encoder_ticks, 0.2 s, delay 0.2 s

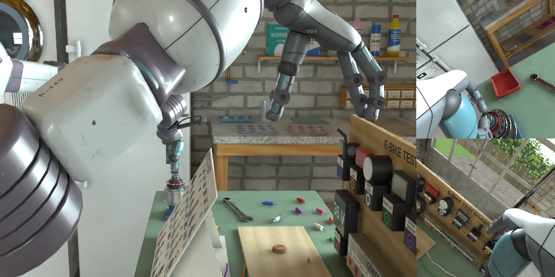R joints 92 61 -44 108 -112 95 -144, 693 -367 474, 0 0 -100, 100 0 0, 119, tips 21 -14 152, 30 130 154, 6 130 155. L joints 85 70 -81 117 51 -107 130, 580 468 144, 0 -1 -100, -8 -100 1, 2, tips 22 -42 134, 27 -73 136, 9 -55 79. Torso joints 522. Base. Camera 389 -1052 584, 19 96 -21, 98 -19 1
3090,2746,1549,3275,773,3123,407,119,21,-14,152,30,130,154,6,130,155,3018,2850,1127,3377,2629,831,3522,2,22,-42,134,27,-73,136,9,-55,79,522,0,0,2048

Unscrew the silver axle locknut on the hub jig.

3092,2745,1549,3274,773,3124,407,119,21,-14,152,30,130,154,6,130,155,3016,2808,1141,3326,2693,745,3661,0,28,-68,119,32,-49,120,9,-55,79,521,0,0,2048
